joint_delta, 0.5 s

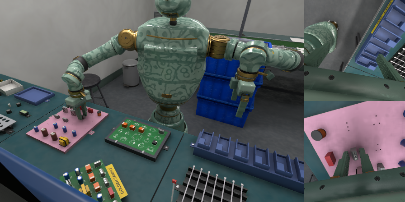R joints 37 61 -26 111 113 -128 0, 432 -383 18, 0 0 -100, 97 -23 0, 25. L joints 97 69 -72 122 145 -130 12, 405 311 171, -1 0 -100, 100 1 -1, 110. Torso joints 285. Base. Camera 1070 102 574, -82 -17 -54, -21 98 2

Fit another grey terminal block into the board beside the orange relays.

R498501501500499502499483 B500500500
